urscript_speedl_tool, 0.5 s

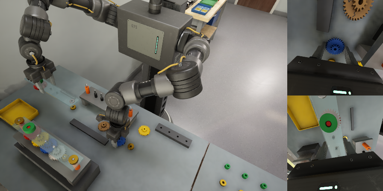R -400 610 596, 0 100 0, 51 0 86, 49. L -60 760 422, 1 100 0, 51 0 86, 58. Base. Camera 774, 5 73 68, 100 -7 0

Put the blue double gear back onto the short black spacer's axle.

speedl(in_tool([0.000, 0.000, 0.000, 0.00, 0.00, 0.00]), a=5) # right
rq_move(164) # right
speedl(in_tool([0.000, 0.001, -0.032, 0.00, 0.00, 0.00]), a=5) # left
rq_move(144) # left
set_base([0.000, 0.000, 0.000])
